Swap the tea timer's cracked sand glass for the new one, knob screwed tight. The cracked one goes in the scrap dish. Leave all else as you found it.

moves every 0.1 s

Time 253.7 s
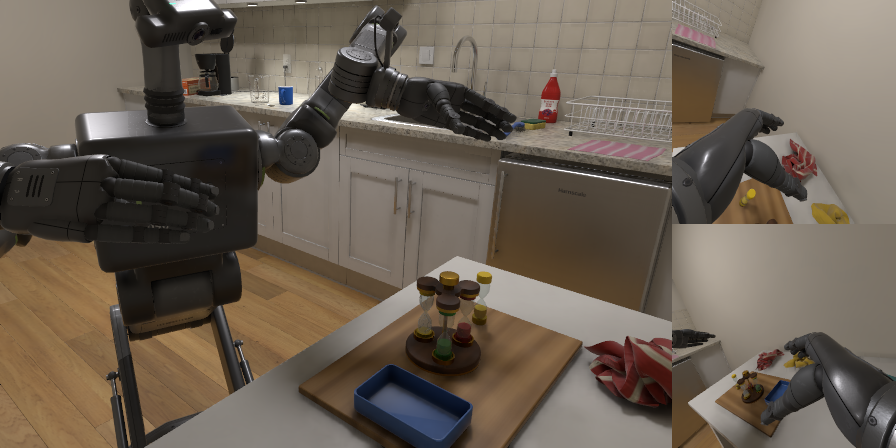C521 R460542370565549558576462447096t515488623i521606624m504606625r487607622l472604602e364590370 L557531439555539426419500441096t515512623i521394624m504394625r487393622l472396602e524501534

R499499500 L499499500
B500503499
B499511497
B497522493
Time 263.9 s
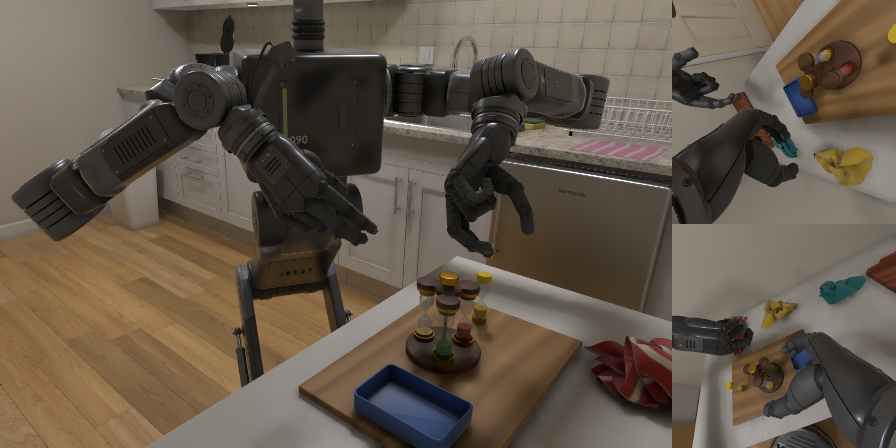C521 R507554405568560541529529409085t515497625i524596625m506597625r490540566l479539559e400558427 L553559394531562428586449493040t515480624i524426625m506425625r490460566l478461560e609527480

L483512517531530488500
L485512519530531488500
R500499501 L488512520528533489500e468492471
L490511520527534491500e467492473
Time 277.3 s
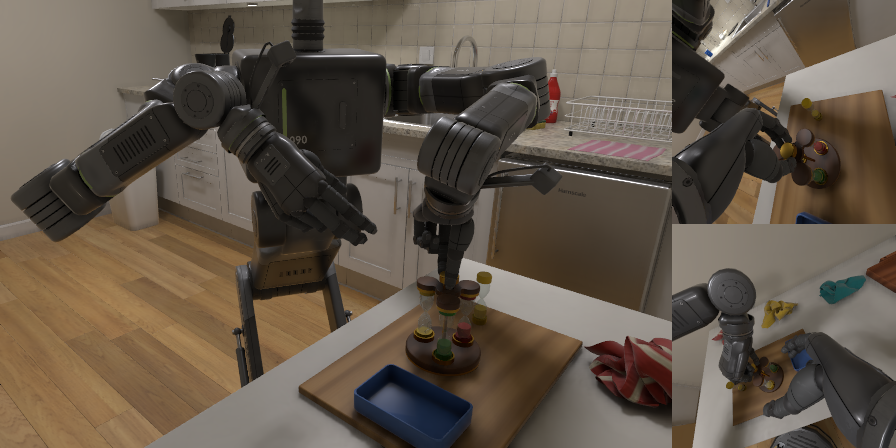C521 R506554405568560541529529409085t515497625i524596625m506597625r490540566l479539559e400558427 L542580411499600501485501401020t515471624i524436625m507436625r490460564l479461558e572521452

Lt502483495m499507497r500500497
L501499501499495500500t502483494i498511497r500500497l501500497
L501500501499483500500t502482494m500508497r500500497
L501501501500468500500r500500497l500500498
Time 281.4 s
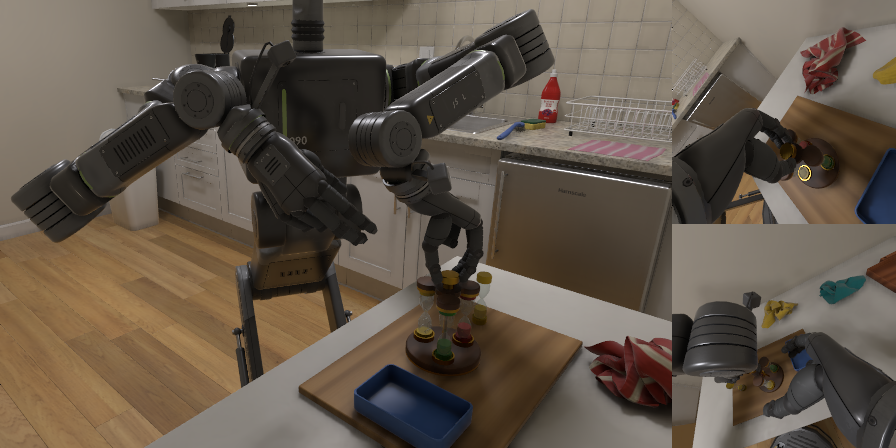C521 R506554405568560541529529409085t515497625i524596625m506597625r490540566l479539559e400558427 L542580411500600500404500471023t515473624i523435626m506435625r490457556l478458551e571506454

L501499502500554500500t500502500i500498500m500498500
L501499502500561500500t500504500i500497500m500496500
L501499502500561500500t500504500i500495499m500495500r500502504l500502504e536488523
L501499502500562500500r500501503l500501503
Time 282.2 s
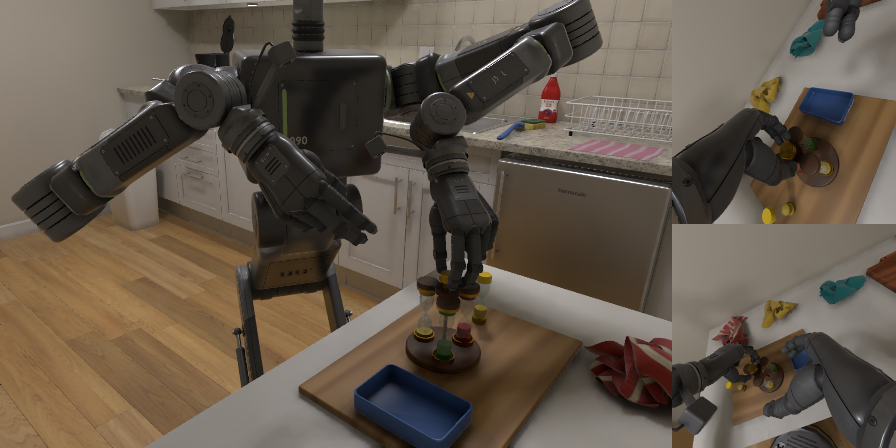C521 R507554405568560541529529409085t515497625i524596625m506597625r490540566l479539559e400558427 L543580412500600501484499599033t514477624i524429625m506429625r490459563l478460557e599499476

L501499501499543501500r500500502e519499522
L501500500500538501500r500500502l501500501
L501499499500534500500r500500502l501500501e505495509
L501498499499531500500r500501501
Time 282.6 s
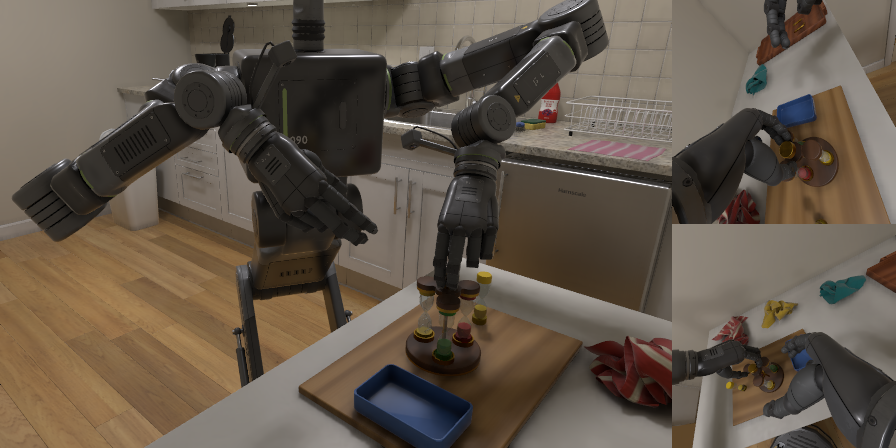C521 R507554406568560541529529409085t515497625i524596625m506597625r490540566l479539559e400558427 L543580412500600501540499591034t514477624i524429625m507429625r490459565l479460559e604498483

L500498500499529500500r500501501e513523504
L500498500499529501500e518541503
L501500501500530501500e516550499
L501499501500535500500e508555494
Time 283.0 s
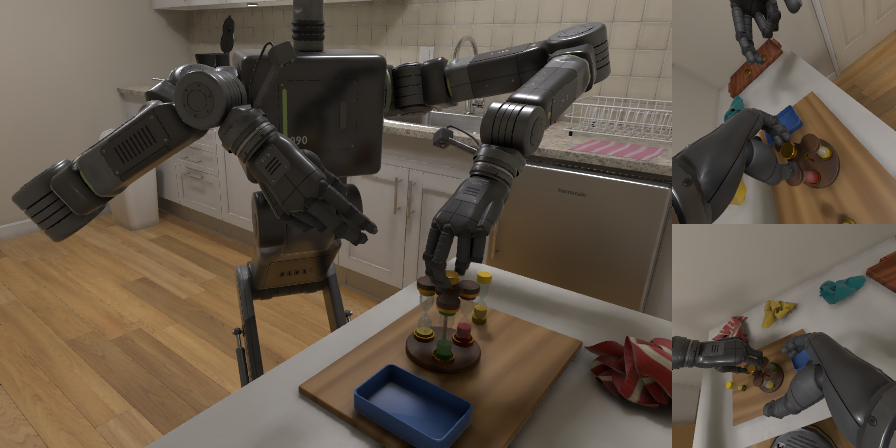C521 R507554406568560541529529409085t515497625i524596625m506597625r490540566l479539559e400558427 L543580411500600500574500568034t514477624i524429625m507429625r490460566l479461559e610511484

L500499501500540500500e500550489
L500499500499544500500
L499500500499551500500
L499499500499557500500
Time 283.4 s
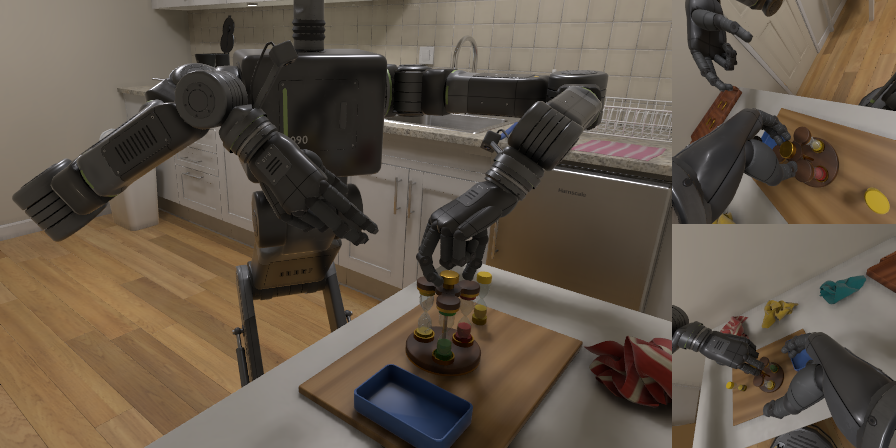C521 R507554406568560541529529409085t515497625i524596625m506597625r490540566l479539559e400558427 L543580411500600500599500512034t514477624i524429625m507429625r490460566l479460559e607527477

L499499500500561500500e458508458
L499499500500562500500
L499498500499563500500e449496462
L499499501499562500500
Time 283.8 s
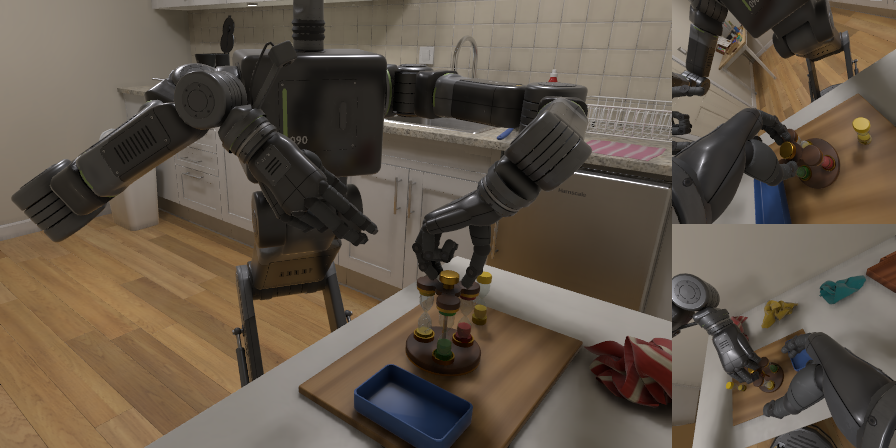C521 R507554405568560541529529409085t515497625i524596625m506597625r490540566l479539559e400558427 L543580411498600500572501430034t514477624i524429625m507429625r490460566l479460559e589530461

L499498501499562499500e452483474
L499499501499558498500e459474482
L501497500499548498500
L501498500499533499500e482487494
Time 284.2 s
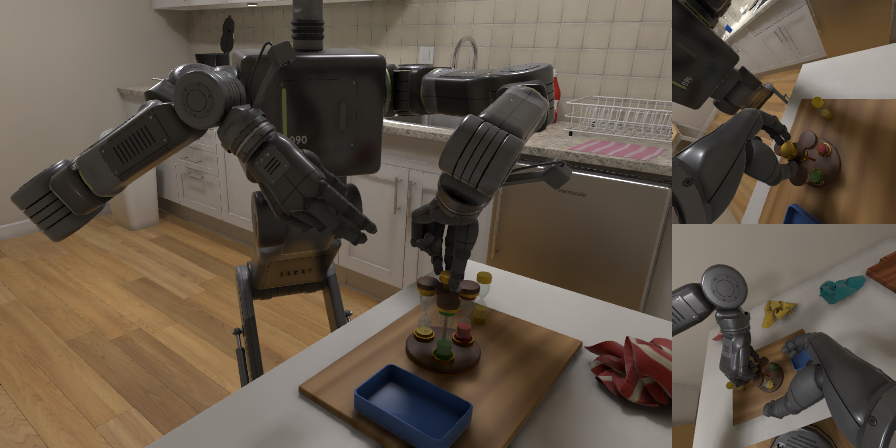C521 R506554405568560541530529409085t515497625i524596625m506597625r490540566l479539559e400558427 L542580411499600500500500400034t514477624i524429625m507429625r490460566l479460559e574523452

L501499501500517499500
L502499501
hold
L501499501499500500500
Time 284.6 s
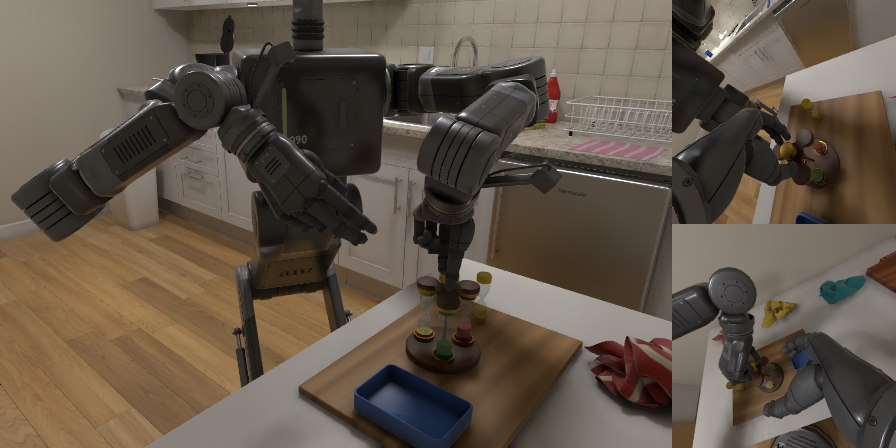C521 R506554405568560541529529409085t515497625i524596625m506597625r490540566l479539559e400558427 L543580411500600501485501401034t514477624i524429625m507429625r490460566l479460559e572521452

hold
hold
Lt501499500m500501500
Lt501495500i500506500m500505500
Li500509500
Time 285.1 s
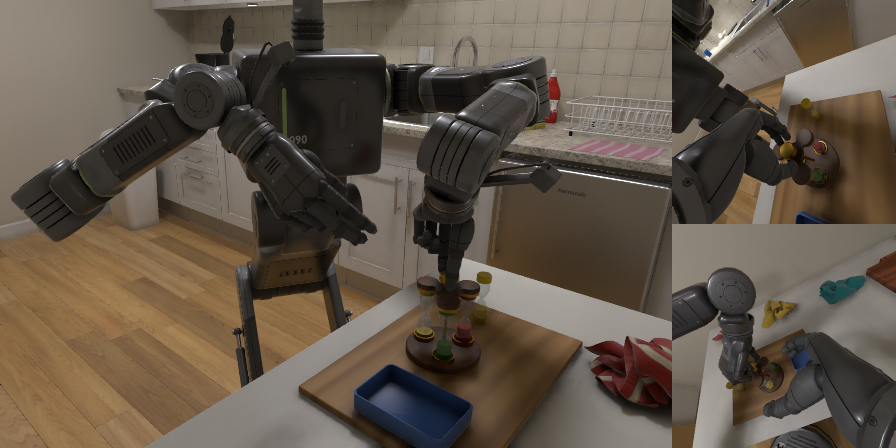C521 R506554405568560541529529409085t515497625i524596625m506597625r490540566l479539559e400558427 L543580411500600500485500401031t515476624i524430625m507431625r490460566l479460559e572521452

Lt500496500i500504500m500505500
Lt500496500i500499500m500505500
Lt500496500m499500500
Lt500498499i500502499m500501499
Lt501488496i499508498m500507497r500500498l500500499
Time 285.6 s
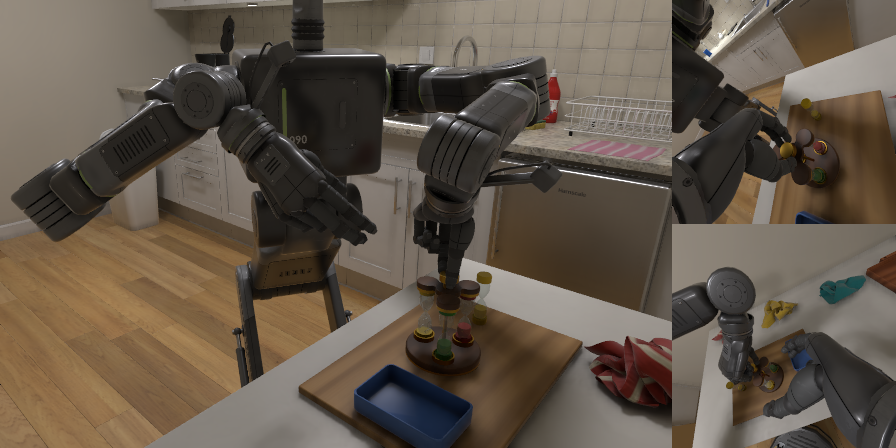C521 R506554405568560541529529409085t515497625i524596625m506597625r490540566l479539559e400558427 L543580411500600500485500401022t515471624i524434625m506434625r490460566l479460559e572521452

Lt502479492i498512497m500513495r500500497l500500497
Lr500500497
Lt501484495i499509498m499510496r500500497l501500498
L501500501500491500500r500500497l501499498
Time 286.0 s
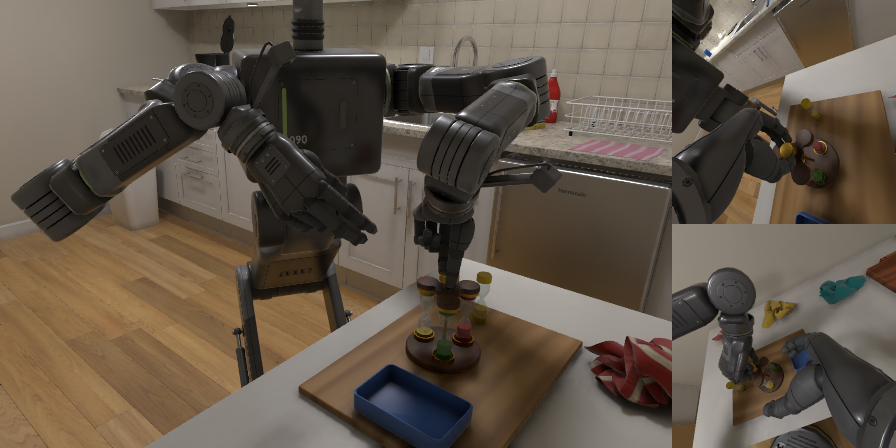C521 R506554405568560541529529409085t515497625i524596625m506597625r490540566l479539559e400558427 L543580411500600500485500401019t516470624i523435625m506435625r490460563l479460556e572521452

L501501501500479500500r500500497l501499498
L501501501500462500500t501483494r500500497l500500498e516507505
L501502501500448500500t502480493i498510497m500511496r500500497l500500498
L501502501500440500500t502477492i498512496m500512495l500500498e539504518
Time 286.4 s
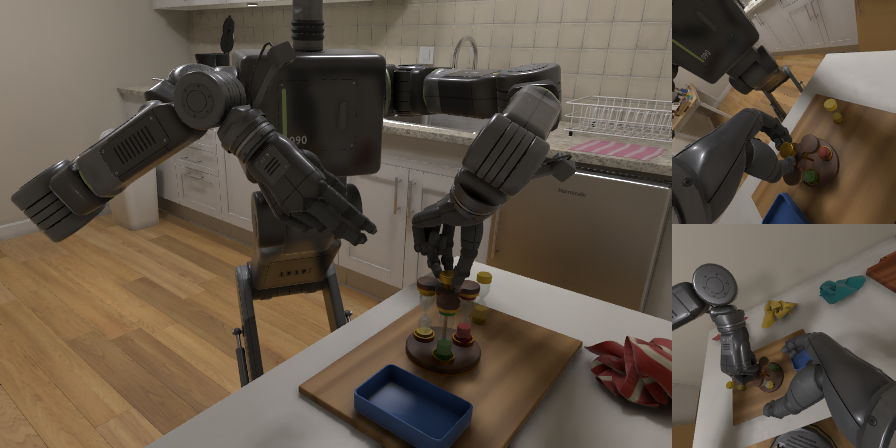C521 R506554406568560541529529409085t515497625i524596625m506597625r490540566l479539559e400558427 L543580411500600500543500410019t515469623i524436625m506435625r490460559l479460553e578523454

L501502501500438501500t503476491i498513496m500513495r500499498l500499498
L501502501500437500500e550498533
L501502501500438500500
L501502501500437500500t502477491r499499499l500499499e545489541
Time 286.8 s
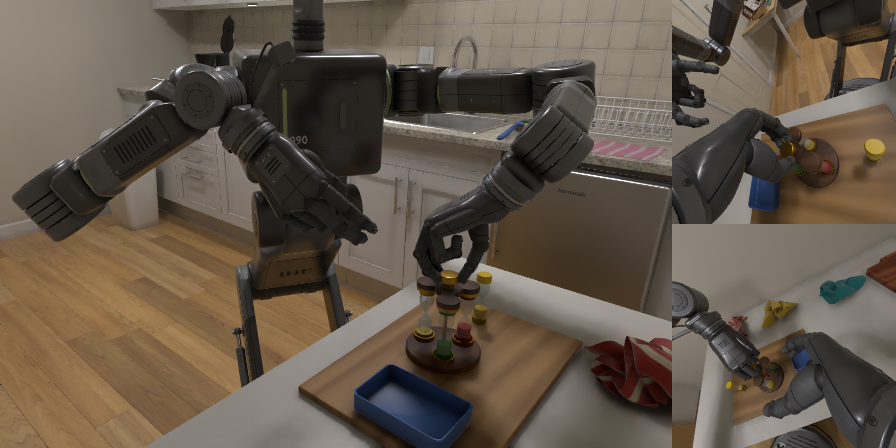C521 R507554406568560541529529409085t515497625i524596625m506597625r490540566l479539559e400558427 L543580411501600500594499466019t515469623i524436625m506436625r491459557l479459552e597522467

L501502501500437500500
L501502501500444501500t502478492i497511496m499512495r500499499e526478533
L501502501499454501500t502479493m499511496r500498499
L500502501499459500500
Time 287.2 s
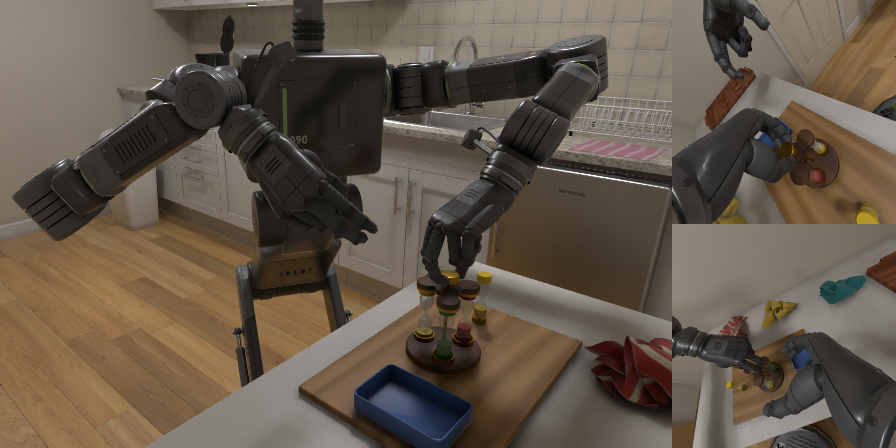C521 R507554406568560541529529409085t515497625i524596625m506597625r490540566l479539559e400558427 L543580412500600501590500543019t516469623i524436625m506436625r490458556l478458551e608514481

L500502501500464500500e496464509
L500502500500470500500t501477492i498512497e486458502
L501502500500475499500e478455498
L501502500500477499500
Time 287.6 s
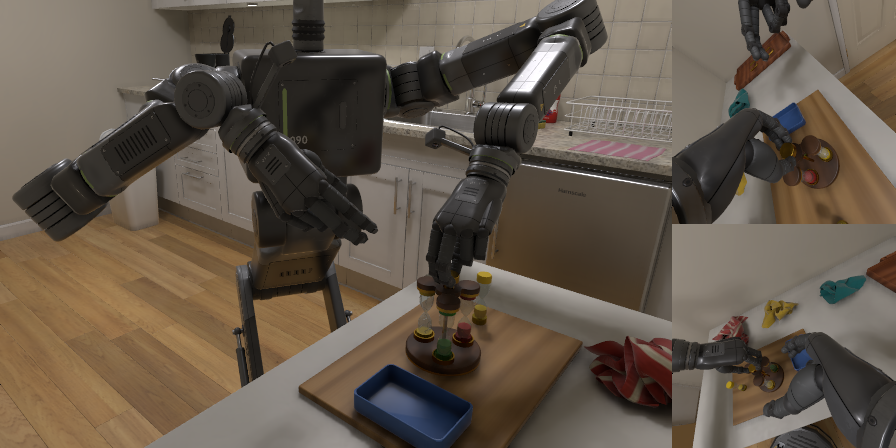C521 R507554406568560541529529409085t515497625i524596625m506597625r490540566l479539559e400558427 L543580412500600500563500578019t516470624i523436625m506437625r490457556l478458551e604497483

L501502501500478500500e479471496
L501502501501477500500e494493498
L501503501501471499500t502478492i499510496m500509496e508517496
L501503501500465499500t502479493i499510497e513531493
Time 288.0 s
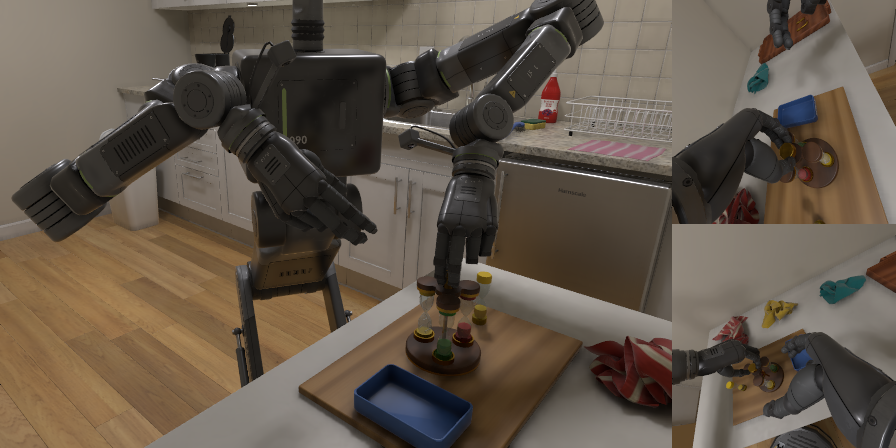C521 R506553406568560541529529409085t515497625i524596625m506597625r490540566l479539559e400558427 L542580412500600501527499596019t515470624i524436625m506436625r490457556l478458551e600492482

L502502501499461499500e506532487
L501502501500452500500
L501502500501444500500e468503467
L501502500501439499500
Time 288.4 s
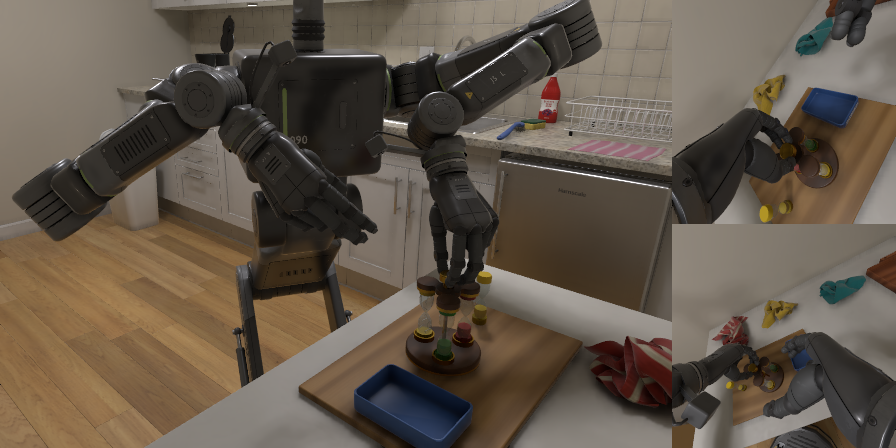C521 R507553406568560541529529409085t515497625i524596625m506597625r490540566l479539559e400558427 L542580411498600500457499590019t515470624i524437625m506436624r490457556l478458551e597500474

L501502501501437498500e453501463
L501502501500438498500
L501502501500437499500e457510471
L501502501501437499500e459509476
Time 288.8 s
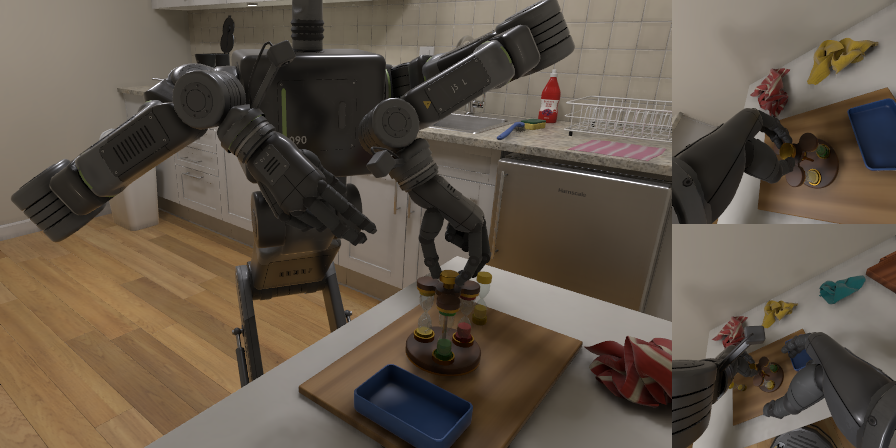C521 R506553406568560541529529409085t515497625i524596625m506597625r490540566l479539559e400558427 L542580411499600499403499524019t514470624i524437625m506436624r490457556l478458551e580501460

L501502501501438499500
L501502501501448499500e476515486
L501502501501460500500
L500501502501476500500
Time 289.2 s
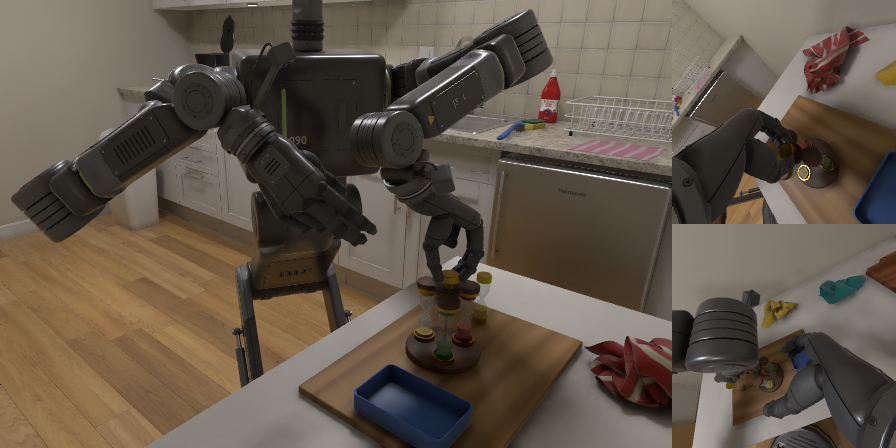C521 R506554405568560541529529409085t515497625i524596625m506597625r490540566l479539559e401558427 L543580411500600500407500462019t513470624i524437625m506436624r490457556l478458551e570506454

hold
L500502502500498500500t505479493m500510497
hold
hold
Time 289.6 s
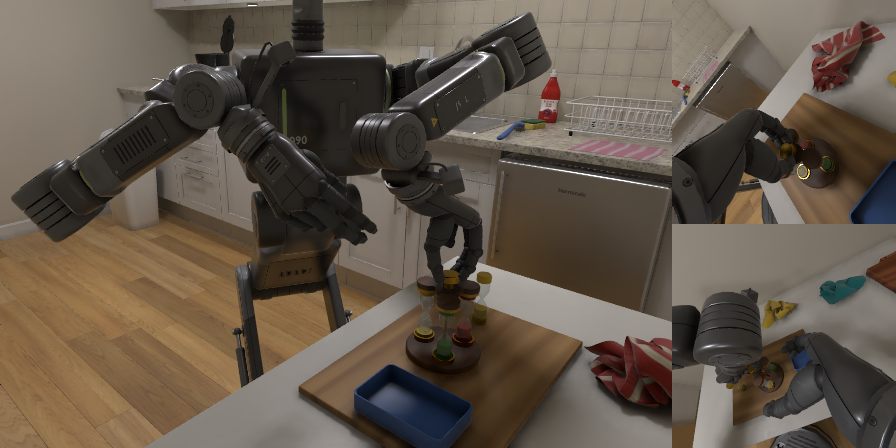C521 R506554406568560541529529409085t515497625i524596625m506597625r490540566l479539559e400558427 L542580411500600500411500454019t514470624i524437625m506436625r490457556l478458551e569507453

L500501501t502487496i499506498m500506498
L501500501500502500500t500498500i500501500m500501500
L500500501500512500500t499501500i500499500m500499500
L501500502500526501500t499501500i500499500m500498500
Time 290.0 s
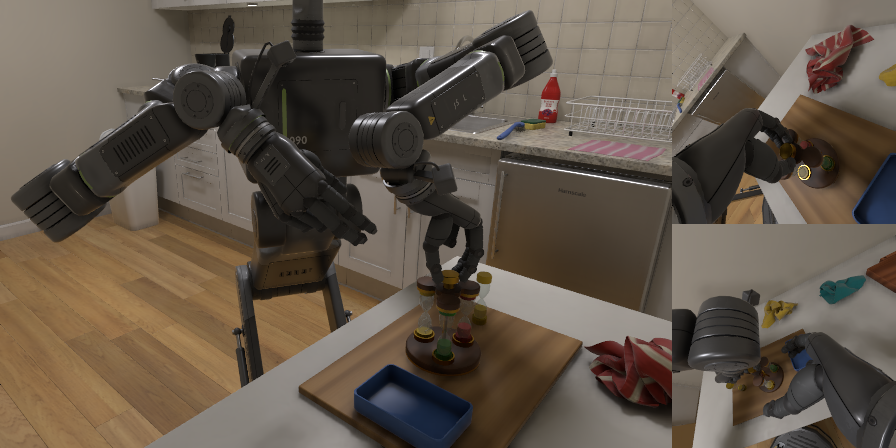C521 R506554405568560541529529409085t515497625i524596625m506597625r490540566l479539559e400558427 L542580411500600500408500460021t514471624i524435625m506435625r490457556l478458551e569506454

L501500502500542501500t500502500i500498500e514484510
L501499502500555500500t500502500i500498500m500498500
L501498502499560500500t500505500i500496500m500496500r500502502l500501502
L501499502499562500500i500496500r500501504l500501503e538488524
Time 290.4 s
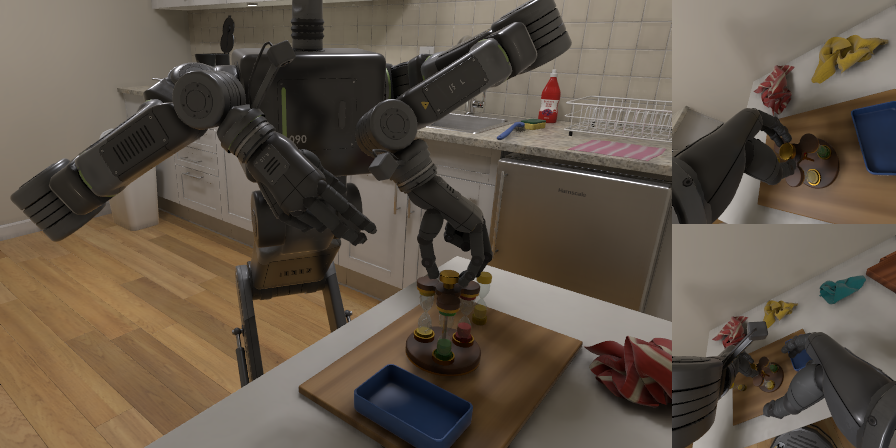C521 R506554406568560541529529409085t515497625i524596625m506597625r490540566l479539559e400558427 L542580411500600500408500540030t514476624i524432625m506431625r490458557l478459552e578500459

L501499502500562500500t501503500r500503505l501502506
L501499502500562500500r500501506l500501504e544496532
L502499501500561501500m501500500l500500503
L501499501500560501500r500499503l500500502e542504536
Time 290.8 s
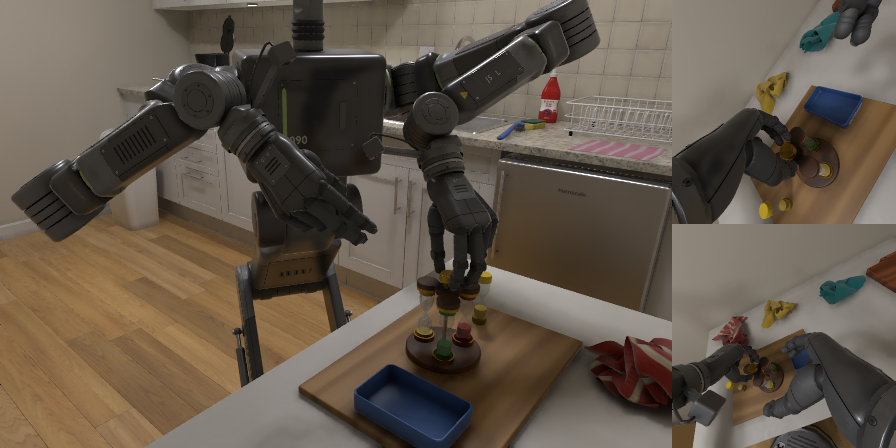C521 R506554405568560541529529409085t515497625i524596625m506597625r490540566l479539559e400558427 L542580412500600501464499593033t515477624i524430625m506429625r490460563l478460557e595499472

L502499501499552501500r500500502
L501498501499543501500r500500502e519499522
L501499501500538501500l500500501e508493514
L501499499500534501500
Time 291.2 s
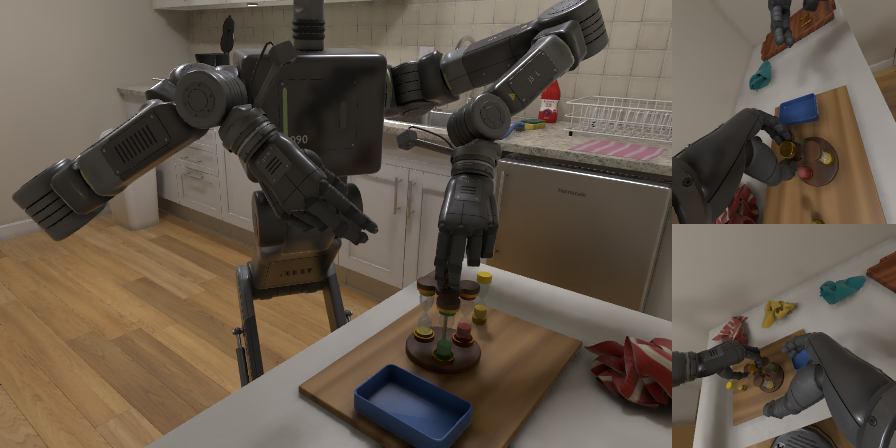C521 R507554406568560541529529409085t515497625i524596625m506597625r490540566l479539559e400558427 L543580412500600501535499593033t515477624i524430625m507429625r490460566l478460558e604498482

L500498499499530501500e507508505
L500498499499529500500l501501501e514525504
L501499500499529500500e517541502
L501499501500530501500e515548499
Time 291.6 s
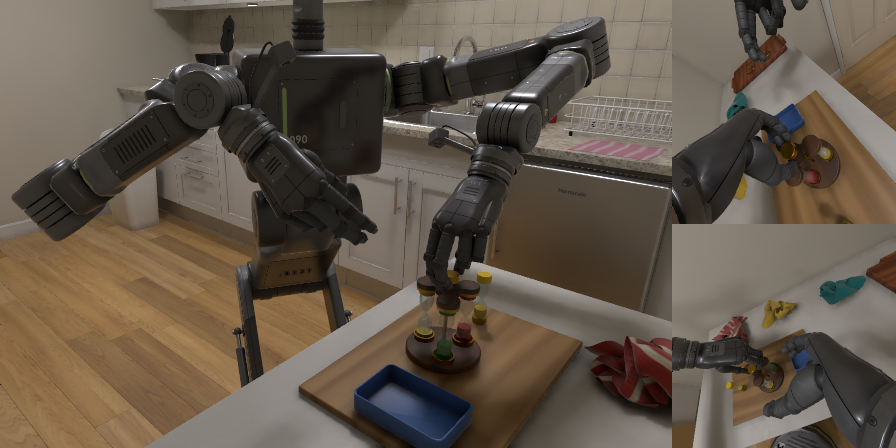C521 R507553405568560541529529409085t515497625i524596625m506597625r490540566l479539559e400558427 L543580411500600500570500572033t515477624i524430625m507429625r490460566l479461560e609507484

L500500502500535500500e509553496
L500499501500540500500e500553489
L500498500499545500500e489548481
L500500500499552500500
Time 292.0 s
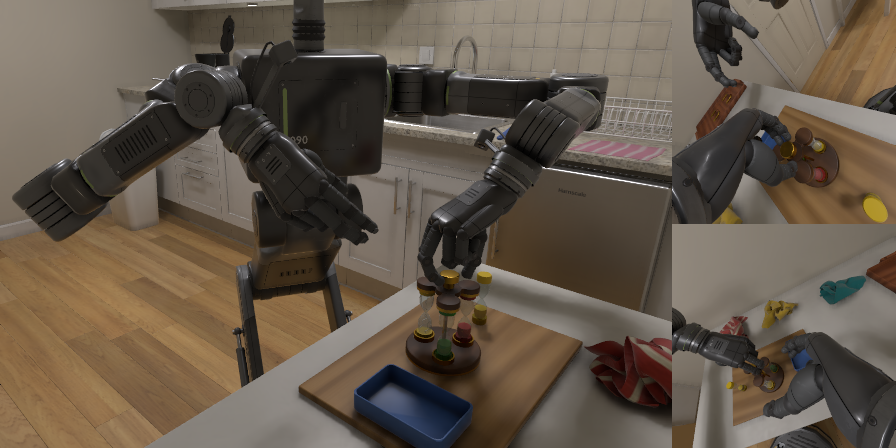C521 R507554406568560541529529409085t515497625i524596625m506597625r490540566l479539559e400558427 L543580411500600500598500520033t515477624i524430625m507429625r490460566l479461560e609528480

L499500500499559500500
L499498500499563500500
L498498500500562500500e452495459
L499498500500562500500
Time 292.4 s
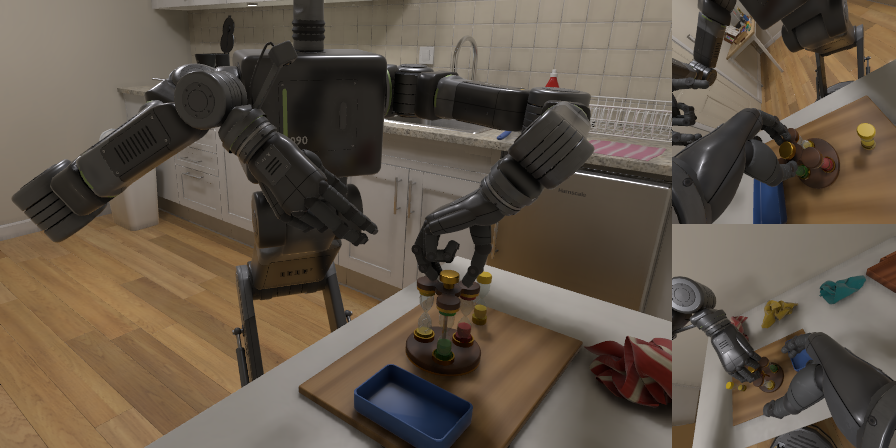C521 R507554405568560541529529409085t515497625i524596625m506597625r490540566l479539559e400558427 L543580411499600500585501447033t515477624i524430625m507429625r490460566l479461560e594532464

L499498500499563499500e449483468
L499498501499563499500e452475475
L500497500499558499500e460473483
L501498500499545498500e473479491
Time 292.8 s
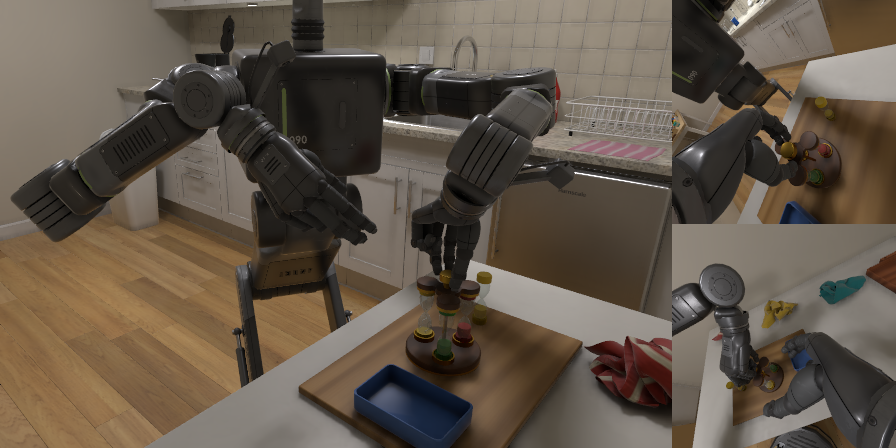C521 R506553405568560541529529409085t515497625i524596625m506597625r490540566l479539559e400558427 L542580411498600501514501401033t515477624i524430625m507429625r490460566l479461560e576524453

L501498501499531498500
L502498501499516499500
hold
L501499501500501500500
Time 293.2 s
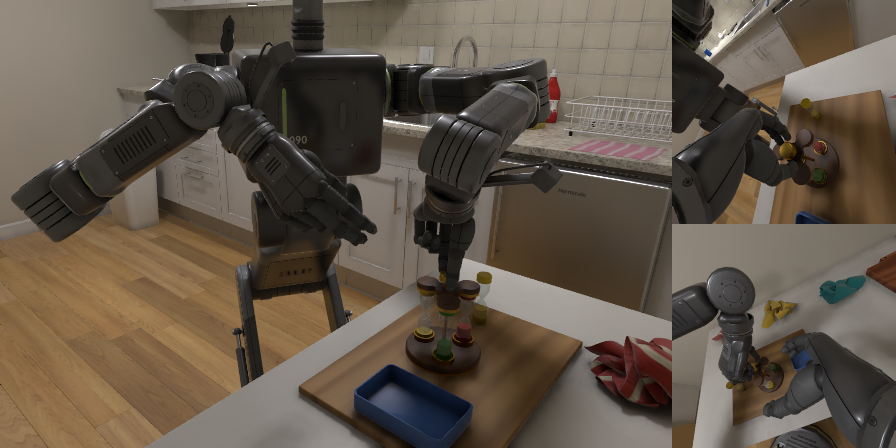C521 R506554405568560541529529409085t515497625i524596625m506597625r490540566l479539559e400558427 L543580411500600500485500401033t515477624i524430625m507429625r490460566l479461560e572522452

L500499501
hold
Lt500499500i500501500m500502500
Lt500496500i500505500m500505500
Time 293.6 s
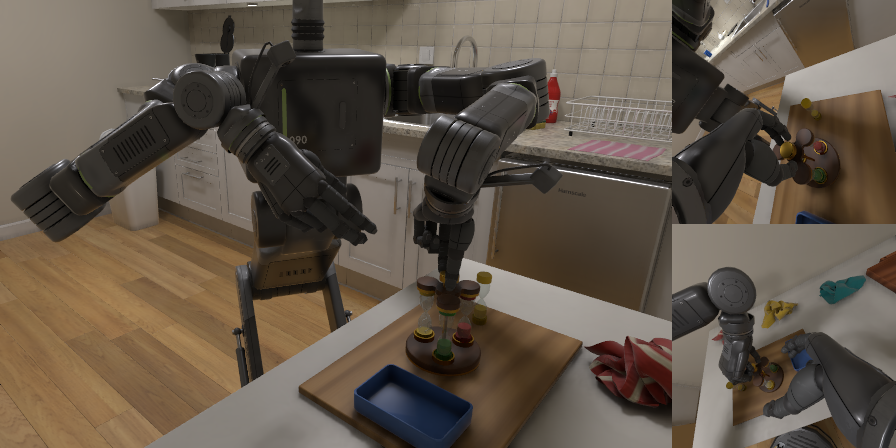C521 R506554405568560541529529409085t515497625i524596625m506597625r490540566l479539559e400558427 L543580411500600500485500401031t515477624i524430625m507431625r490460566l479461560e572522452

hold
Lt500496500i500505500m500505500
Lt500497500i499500500m499500500
Lt500497501
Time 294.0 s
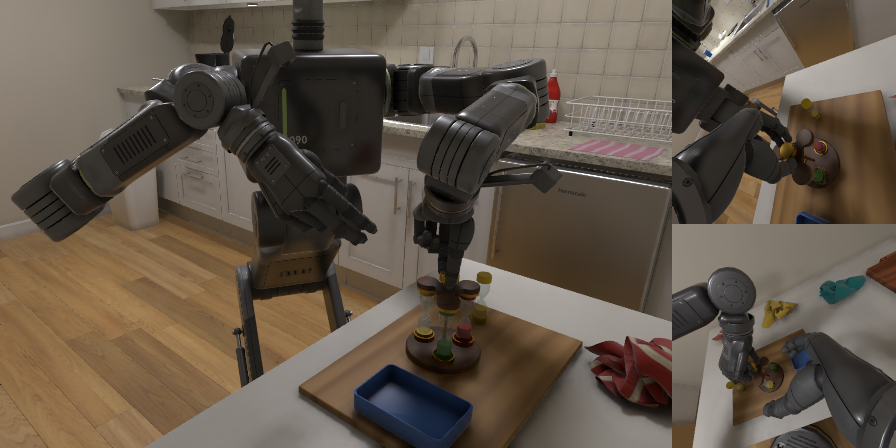C521 R506554406568560541529529409085t515497625i524596625m506597625r490540566l479539559e400558427 L543580411500600500485500401024t515472624i524433625m506433626r490460566l479461560e572522452

Lt500497501
Lt500498499i500502499m500502499
Lt501488496i499508498m500508497r500500498l500500498
Lt502479492i499513497m500512496r500500497
L501499501500499500500t503475490i498514496m500513495r500500497l501500497
L501499501500490500500r500500497e502499501
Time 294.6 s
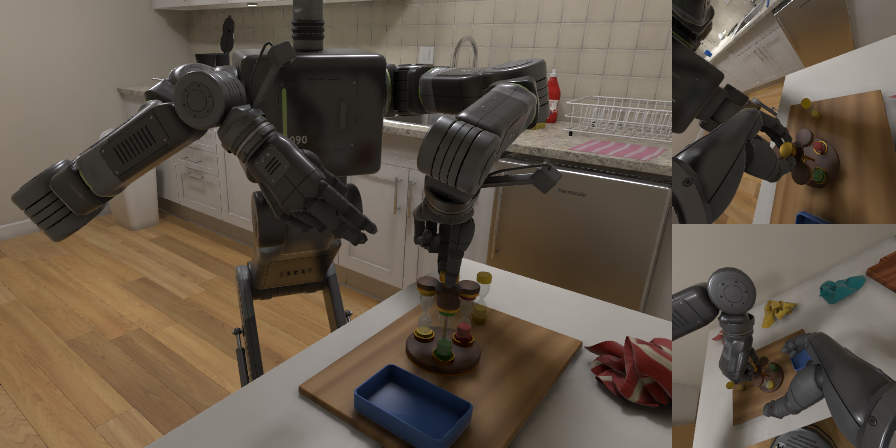C521 R506554405568560541529529409085t515497625i524596625m506597625r490540566l479539559e400558427 L543580411500600501485500401019t515469624i524435625m506435625r490460563l479461557e572522452

L501500501500477500500t503475491i498514496m500513495r500500497l501499498
L501501501499461500500r500500497l500500498
L501501501499448500500t503476491r500500497l500500498e531505514
L502501501500440500500t503478492i498513496m499512496l500500498
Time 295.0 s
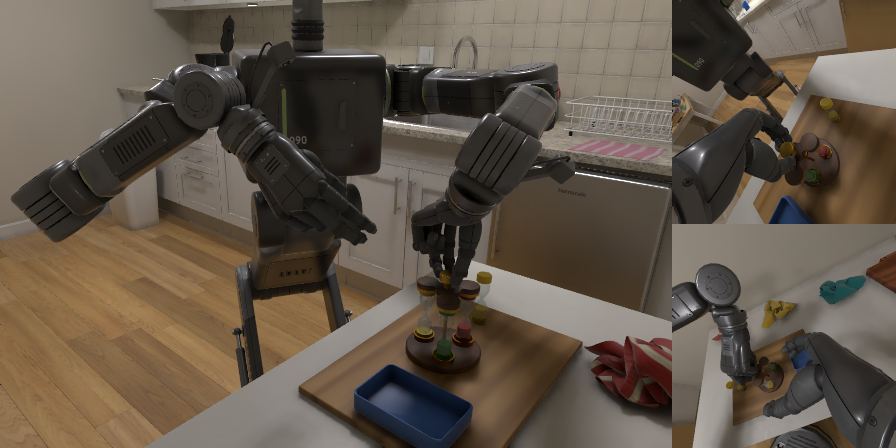C521 R506554406568560541529529409085t515497625i524596625m506597625r490540566l479539559e400558427 L543580411500600500535500406019t515469624i524435625m507435625r490460560l479461554e579523455

L502501501500438500500t502479492i498512496m499511496r500499497l500499498e547500527
L501501501500438500500t502480493i498511496l500499498
L501501501500438500500t502481494i498511497m499510497e548493538
L501501501500437501500r499499499l500499499
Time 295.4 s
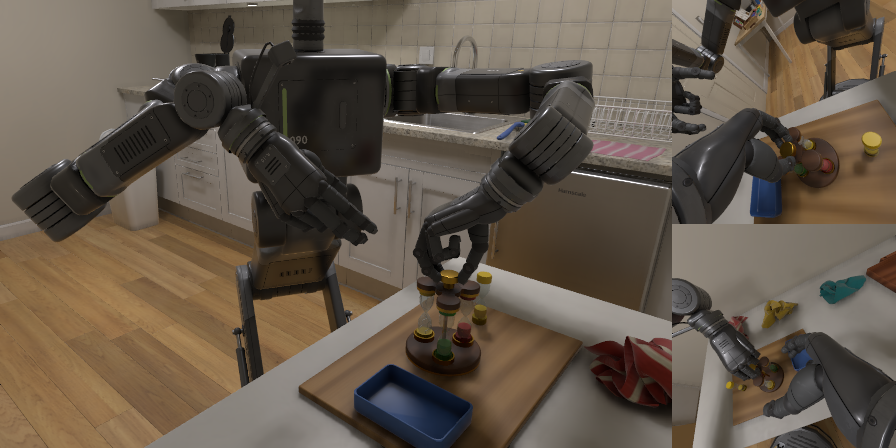C521 R507554406568560541529529409085t515497625i524596625m506597625r490540566l479539559e400558427 L543580411501600500591499458019t515469624i524435625m506436625r490459557l479460552e598522468

L501501501500438500500l500499499e537481541
L501501501499444500500t502481494r500499499
L500501501499454500500
L500502501499460500500t502483495i498510497m500508497r500499499e504468516
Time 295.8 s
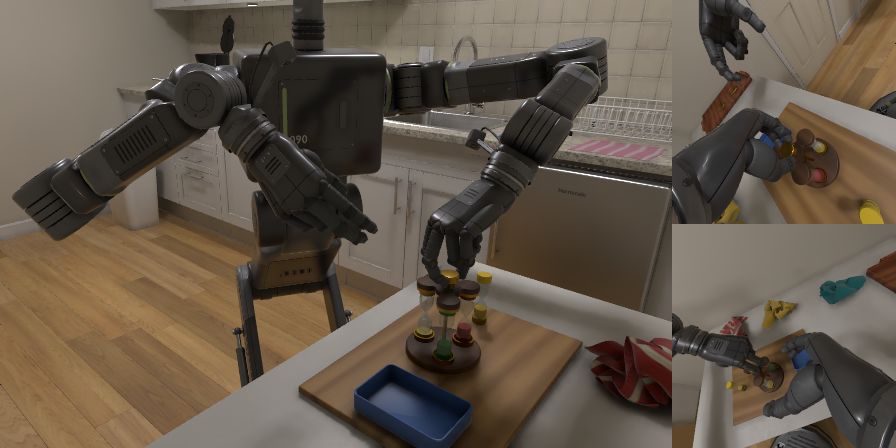C521 R507554406568560541529529409085t515497625i524596625m506597625r490540566l479539559e400558427 L543580411500600501590500545019t515470624i524436625m505436625r490458556l478459551e608513481

L500502501500465500500i498509497
L500501501500471500500t502483495m501507497
L501501501500474500500t502484495
L501502501500475499500e484470498
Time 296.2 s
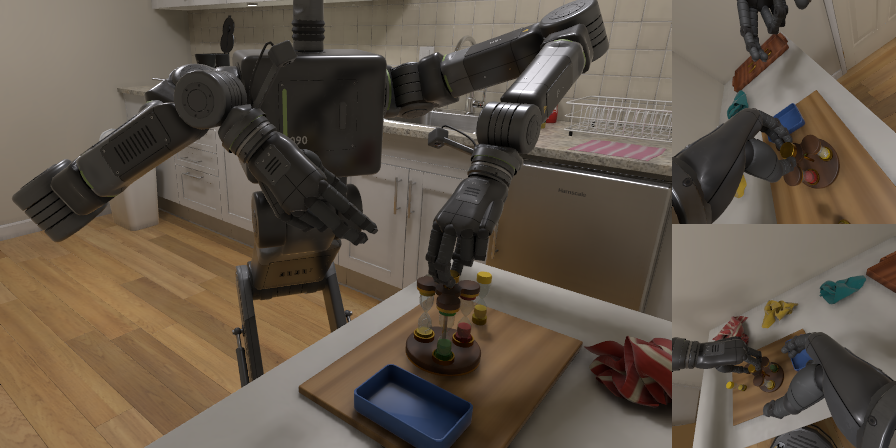C521 R507554406568560541529529409085t515497625i524596625m506597625r490540566l479539559e401558427 L543580411499600501561500579019t516470624i524436625m506436625r490457556l478459551e604498483

L500502502500476499500t502482494e491487497
L500502502500473499500e502508497
L500502501500466500500t502480493i498510497m499508497e508525494
L500502501500462500500e507534489
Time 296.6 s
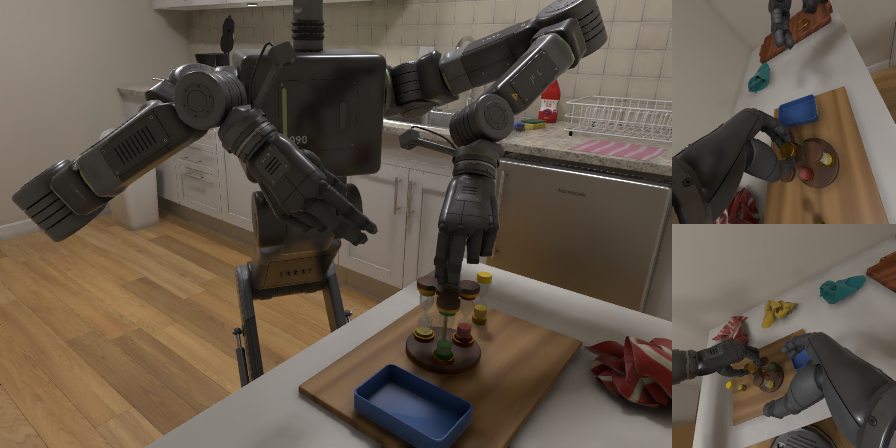C521 R507554406568560541529529409085t515497625i524596625m506597625r490540566l479539559e400558427 L543580412499600501525499597019t515470624i524436625m506436625r490457556l478458551e604499482

L500502501500456499500t503479493m499509497
L500502500500447499500t503478493i498511497
L500502500500441498500e462498463
L500502500500438499500t503479493
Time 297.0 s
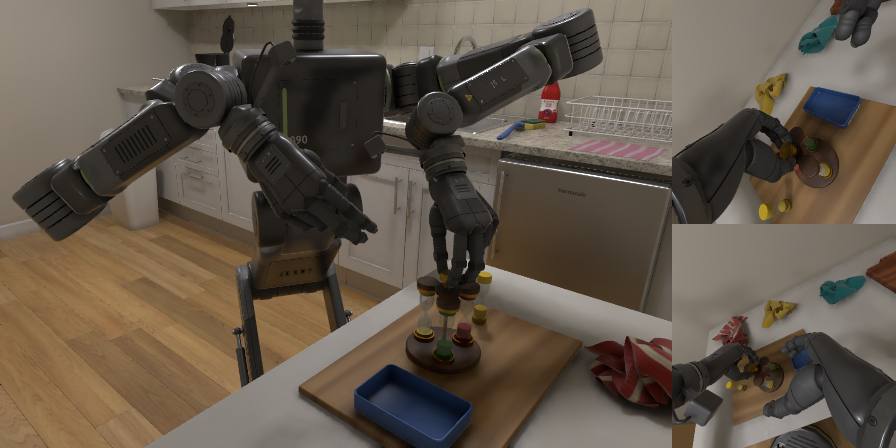C521 R507554406568560541529529409085t515497625i524596625m506597625r490540566l479539559e400558427 L543580412498600500465499594019t515470624i524436625m505437625r490457556l478459551e596504471

L500502500501438499500e454502465
L500501500501437499500e452501469
L500501500501438498500t503480493i499509497m501507497
L500501500501438499500
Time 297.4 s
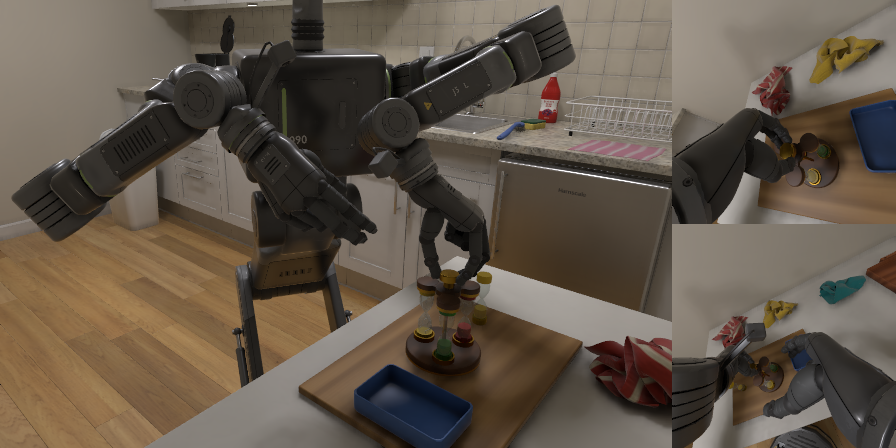C521 R506554406568560541529529409085t515497625i524596625m506597625r490540566l479539559e401558427 L542580411499600500402499521019t514470624i524436625m506437625r490457556l478458551e579505458

L500501501501443499500e471511485
L501501501501455499500e476501491
L501501500500471499500t505479493i498510497m499509496
L501501501500486500500
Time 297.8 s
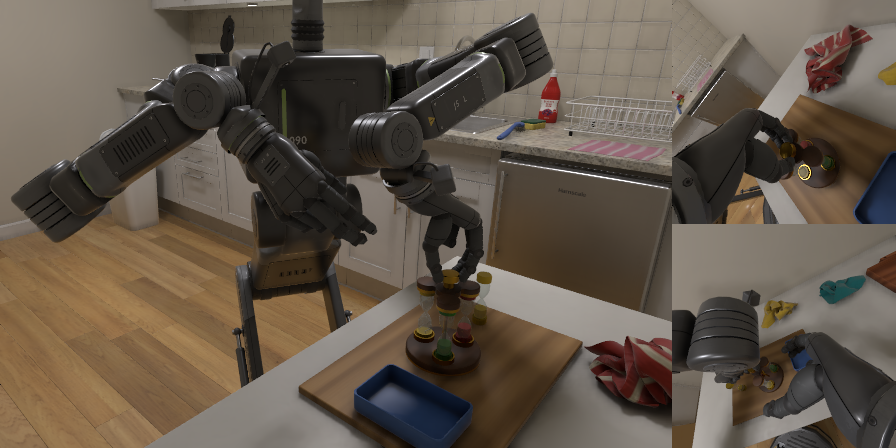C521 R506554405568560541529529409085t515497625i524596625m506597625r490540566l479539559e401558427 L542580411500600500409500458019t514470624i524436625m506436625r490457556l478459551e570507453

L501501501
hold
L501501501500500500500t505478492i498511496m500510496
hold
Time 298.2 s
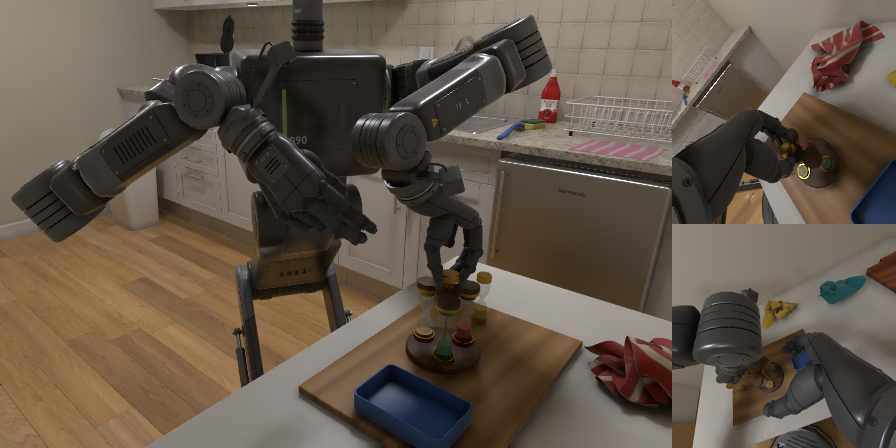C521 R506554406568560541529529409085t515497625i524596625m506597625r490540566l479539559e401558427 L542580411500600500411500454019t514470624i524436625m506436625r490457556l478459551e569508453

Lt504482494i498509497m500508497
L501500501t501493498i499504499m500503499
L501499501500502500500t500501500i500500501m500499500
L501499501500511500500t500501500i500499500
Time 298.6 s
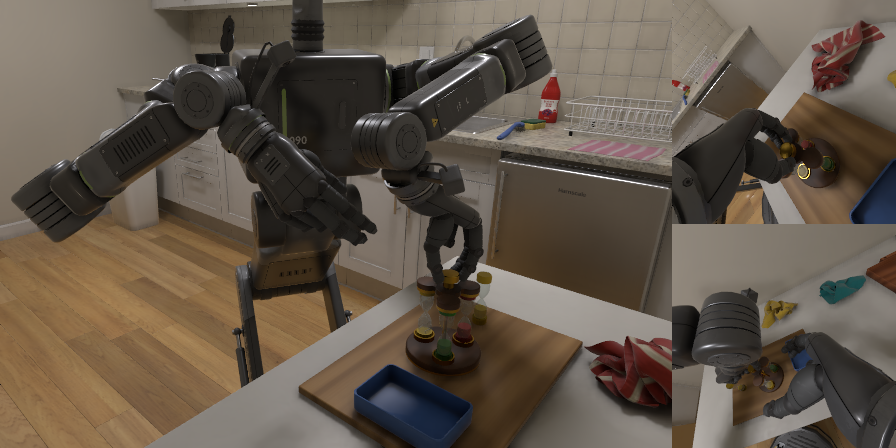C521 R506554405568560541529529409085t515497625i524596625m506597625r490540566l479539559e400558427 L542580411500600500411500455021t514471624i524435625m506435625r490457556l478459551e570508453

L500499501500524500500t500501500i500498500m500498500
L501498501500541500500t500502500i500498500m500498500e513486509
L501498502499554500500t500504500i500496500m500496500
L501499502499560501500i500497500e529483519
